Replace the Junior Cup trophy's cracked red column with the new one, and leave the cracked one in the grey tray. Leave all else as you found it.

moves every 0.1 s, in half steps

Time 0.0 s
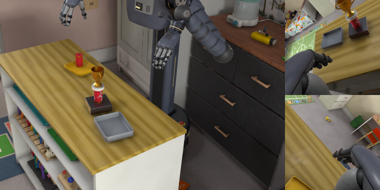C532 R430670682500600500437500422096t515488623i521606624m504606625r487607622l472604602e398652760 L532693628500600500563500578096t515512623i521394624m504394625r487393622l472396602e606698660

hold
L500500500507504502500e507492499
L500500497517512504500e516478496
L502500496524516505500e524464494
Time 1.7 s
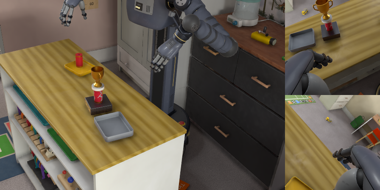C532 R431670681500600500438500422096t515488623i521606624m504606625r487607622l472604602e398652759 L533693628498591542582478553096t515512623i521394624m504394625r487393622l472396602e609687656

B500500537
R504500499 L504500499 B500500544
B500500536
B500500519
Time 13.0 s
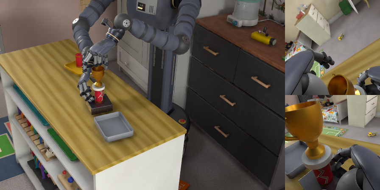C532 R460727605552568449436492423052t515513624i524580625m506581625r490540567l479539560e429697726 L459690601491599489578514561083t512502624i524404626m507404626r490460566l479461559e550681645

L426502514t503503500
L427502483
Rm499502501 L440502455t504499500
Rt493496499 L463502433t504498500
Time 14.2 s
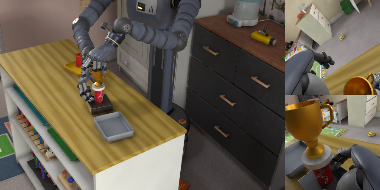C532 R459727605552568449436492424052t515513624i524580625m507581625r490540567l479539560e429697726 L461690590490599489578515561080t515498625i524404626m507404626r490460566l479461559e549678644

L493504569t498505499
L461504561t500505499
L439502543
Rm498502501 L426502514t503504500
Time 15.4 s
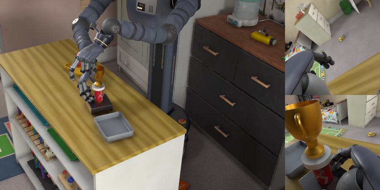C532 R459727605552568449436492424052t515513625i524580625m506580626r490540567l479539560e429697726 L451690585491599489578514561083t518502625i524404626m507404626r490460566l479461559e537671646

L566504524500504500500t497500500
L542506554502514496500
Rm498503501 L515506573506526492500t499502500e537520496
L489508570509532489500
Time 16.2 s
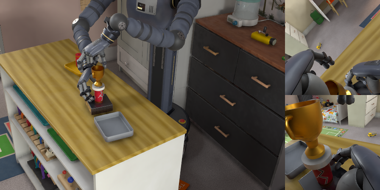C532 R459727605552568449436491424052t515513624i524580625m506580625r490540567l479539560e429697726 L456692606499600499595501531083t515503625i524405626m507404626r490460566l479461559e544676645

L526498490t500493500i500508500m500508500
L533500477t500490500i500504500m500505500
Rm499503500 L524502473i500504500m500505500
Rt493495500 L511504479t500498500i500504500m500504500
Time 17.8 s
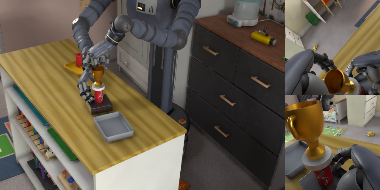C532 R459727605552569449436492424055t512511624i524580625m505581626r490540567l479539560e429697726 L462691602500600500596500528046t515483624i524421625m506421625r490460562l479460557e547675644

R486482508505496506500t494490499m499509501
R475466517505492512500t497489499i500507500m501507499e470476509 L501494499r500500497l500500498
R469446526509488516500t505499501i500504500m501501499e459462511 L501478499r500500497l500500498
R471438527511486520500t507503501e457450507 L521470494500498500500
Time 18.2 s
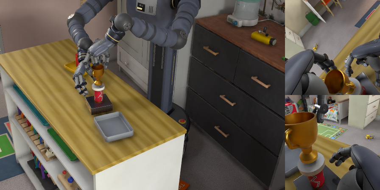C532 R454718609548576456441491419072t510501624i524587626m506589626r490540567l479539560e423692727 L462688601500600500596500529046t515483624i524422626m507422625r490460559l479460554e547674644

R478442520513482523500t506505501r500500499 L557478485500492500500r500499498l500499498
R487448512515480525500 L584498477500488500500
R493450507516480526500 L596524471500488500500
R494454503514482527500 L592544473500490500500t502479496r499499499l500499499
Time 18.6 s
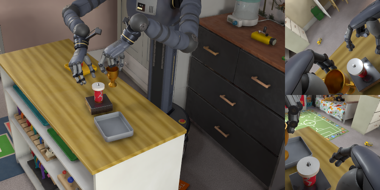C532 R450708612537588471455490411068t515505624i524588625m506588625r490540566l479539560e418679725 L480690596500600500593500536046t515483624i524422626m507422625r491459557l478459552e559677642

R499458499514482527500 L584558477500490500500
R507464493516480526500 L580564478500490500500
R519470485515480525500 L582566476500488500500r500499499l500500499
R531478474513482526500 L577568478501490499500
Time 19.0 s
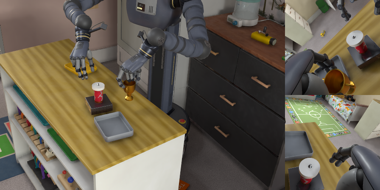C532 R452701610523596485470492405068t515505624i524588625m506588625r490540566l479539560e421668718 L498704591500600500590500544046t515483624i524422626m507422625r490458556l478458551e575686645

R543488464514482527500 L564572481501492499500e559526519
R547496459513482526500 L544566486500494500500
R547506462513482523500 L523552492
R537512472511486520500 L507532499
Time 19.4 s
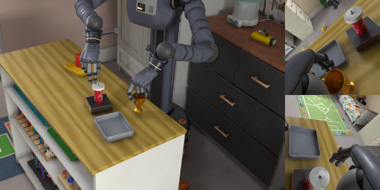C532 R461701603506600497484498401068t515505624i524588625m506588625r490540566l479539560e437661707 L506716589500600500588500547046t515483624i524422626m507422625r490458556l478458551e584691648

R519516485508490514500e549484477
R504514496502494509500e519488491 L499502501
hold
R500502500
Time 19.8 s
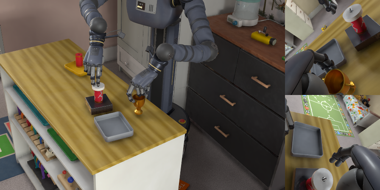C532 R462703602500600500488500401068t515505624i524588625m506588625r490540566l479539560e444658704 L506717589500600500589500547046t515483624i524422626m507422625r490457556l478458551e585690649

R500502500500502500500
hold
hold
R500506500t500502500i500499500m500499500 L500504500e501510499
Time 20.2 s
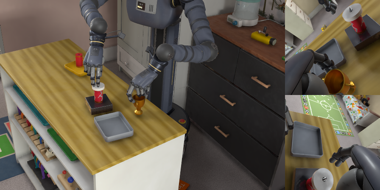C532 R462704602500600500487500401067t515505624i524588625m506588625r490540566l479539560e444658704 L506717589500600500588500547046t515483624i524422626m507422625r490457556l478458551e585690649

R500514500t501509500i499496500m500495499r500500499l500500499e500506500 L500512500
R499524499t500503500i500499500m500498500r500501500l499500500e500502500 L500516500
R499524499t501509500i500495500m500495500r500501498l500500498 L500512500t502484497i499508498m499508498
R500524500t500501500i500499500m500499500r500500501l500500501 Lt501494500i500503500m500503500
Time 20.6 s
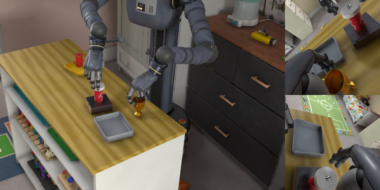C532 R462709601500600500487500401056t515513624i524584626m506584625r490541565l479539558e444659704 L506720589500600500588500547046t516483624i524422625m506422625r490457556l478458551e585692649

R500518500t500507500i500496500m500496500r500500499l500500499 L500504500t500501500i500499500m500499500
R500510500t500499500i500497500m501497500r500500501l500500501 L500502500t499502500i500498500m500498500
R500506500i500495500m501495500 Lt499503500i500497500m500497500
Ri500495500m500495500 Lt500504500i500496500m500496500
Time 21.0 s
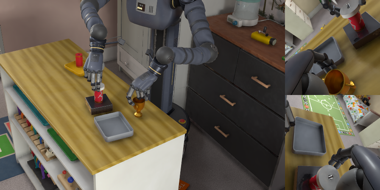C532 R462710601500600500487500401052t515512625i524579626m507579625r490541566l478539559e444661703 L506721589500600500589500547052t515486624i524419625m506419625r490457556l478458551e585692649

Ri500495500m500495500 Lt500506500i500495500m500495500r500500503l501502504
Ri500495500m500495500 Lt500504500m500497500r500501504l500501503
Ri500495500m500501500 Lr500502507l501502506
R499496501t500508499i500498499m500498499 Lr500501504l500501503
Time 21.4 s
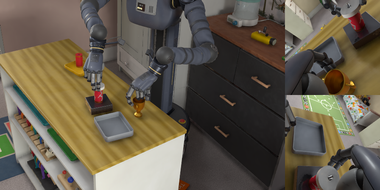C532 R462710601500600500487500401050t515511625i524576626m506577625r490541566l478539559e444661703 L506721589500600500588500547060t515491624i524415625m506416625r490459562l478460556e585693649

R499476501t501516498i499495499m500494498r500500497l501500498 Lr500500504l500500503
R496454504t501524496i499490498m500490497 Lr500500502l500500502
R475454526i499489498r500500497l501500497 Lr500500502l501501502
R451474550t501522496i499487498m499488497r500500497l501500497 Lr500500502l501500502
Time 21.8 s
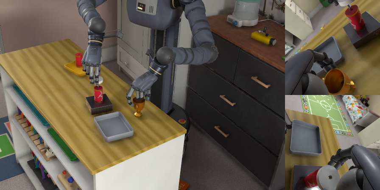C532 R459703605500600500487500401046t515515624i524576625m507576625r490540563l479539557e440657705 L506721588500600500588500547061t515491624i524415625m506416625r490459565l479461558e585692649

R435514562 Ll501500501
R435550562r500500497l500500498 Lr500501501l500500501
R445576556r500500497l500500498
R453586549
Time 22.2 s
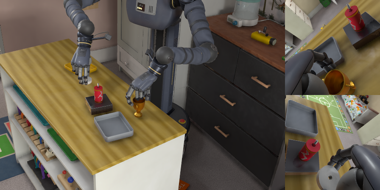C532 R446714617500600499487499401046t515514624i524575625m506576625r491540559l479539554e422662716 L506721589500600500589500547061t515491624i524415625m506416625r490460566l479461560e585692649

R456590546r500501497l500501498
R456586544
R469574531
R484558518r499501499l500501499
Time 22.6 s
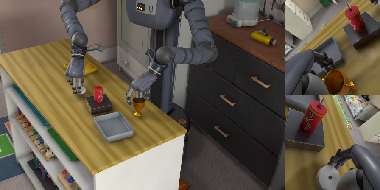C532 R438732625501600500487500401046t515514624i524575625m506576625r491541557l479540552e415671725 L506721589500600500588500547061t515491624i524415625m506416625r490460566l478461560e585692649

R495538507
R499524501t502517498i499491499m500492499
R500510500t500506500i500497500m500497500r501500500
R500506500t500499500i500501500m500501500l500499501
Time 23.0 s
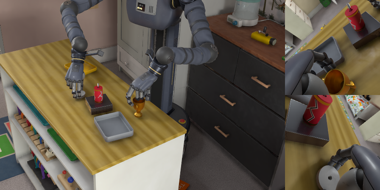C532 R438736625500600500487500401048t515513624i524576626m506576625r490542557l478541551e416674725 L506721589500600500588500547061t515491624i524415625m506416625r490460566l478461560e585692649

Rt500498500i500502500m500502500
Rt500497500i500503500m500503500
Rt500496500i500504500m500504500
Rt500496500i500507500m500506500r499500503l500500503
Rt500498500m500505500r499499504
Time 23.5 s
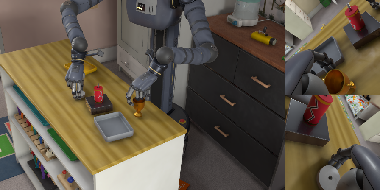C532 R438737625500600500487500401057t515509624i524581626m506581625r491542557l478540553e416674725 L506721589500600500588500547061t515491624i524415625m506416625r490460566l478461560e585692649

Rm500504500r499499507
R500492500t500501500l500500502 L500492500
R500478503r500500504 L500478500
R498464513t500506500i499496500m500495500r500500503l501499504 L491462502t500495500i499505500m500505500
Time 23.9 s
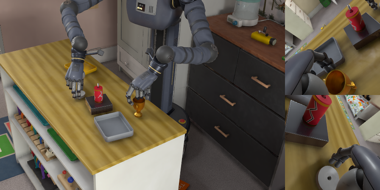C532 R438735625500600500487500401061t515509624i524584626m506585625r490541564l478540556e415673725 L506719589500600500588500547061t515491624i524415625m506416625r490460566l478461560e585692649

R494458538500504500500 L471452510500498500500
R490458566500506500500i500496500 L447450516500496500500t500495500i500505500
R488466584500508500500t500504500 L425456522500496500500t500495500i500502500m500502500
R486472594500510500500t500501500 L414464528500496500500t500499500
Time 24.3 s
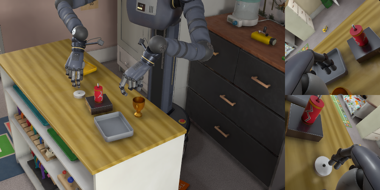C532 R436726638500600499483499401051t515514624i524580626m506580625r490540566l479539559e406669735 L496709591500600500587500549050t515485624i524420625m506420625r490460566l478461560e577689646

R488474596501510499500 L411470528500494500500
R488474596503510500500 L411472525
R488474596503510500500 L411476525500496500500
R486474597501510499500 L413484526500494500500
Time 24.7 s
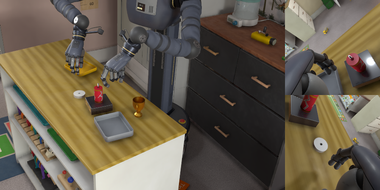C532 R434721658500600500476500403050t515515624i524580626m506580625r490540566l479539559e397666752 L477703597500600500586499551050t515486624i524421625m506421625r490460566l478461560e561685645

R488474599501510499500 L418496526499494501500
R489476597500510500500 L433508521499496501500
R488476596501510501500 L461520511
R489478594503510500500 L486524505
